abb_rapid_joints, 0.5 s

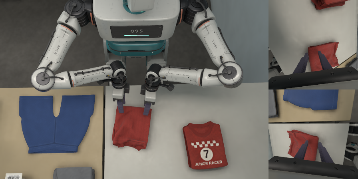R joints 88 27 -111 132 50 -83 30, 369 -77 51, 41 2 -91, -91 12 -40, 46. L joints 96 22 -118 128 52 -69 21, 383 45 52, 40 -12 -91, 91 -9 41, 46. Torso joints 344. Base. Camera 649 -10 1246, -29 0 -96, 1 100 -1
T_ROB_R: MoveAbsJ [87.6,26.5,-111.2,132.1,49.6,-82.6,29.5], vmax, fine, tool0;
T_ROB_R: g_MoveTo 45.8;
T_ROB_L: MoveAbsJ [96.2,22.1,-118.0,128.4,51.8,-69.1,20.8], vmax, fine, tool0;
T_ROB_L: g_MoveTo 45.6;
Set_torso [344.4];
Set_base [0.0,0.0,0.0];

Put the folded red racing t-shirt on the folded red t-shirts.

T_ROB_R: MoveAbsJ [85.3,26.5,-112.7,129.8,47.8,-80.6,28.7], vmax, fine, tool0;
T_ROB_L: MoveAbsJ [93.4,21.8,-119.4,125.9,50.1,-67.5,20.2], vmax, fine, tool0;
Set_base [0.1,0.0,0.0];
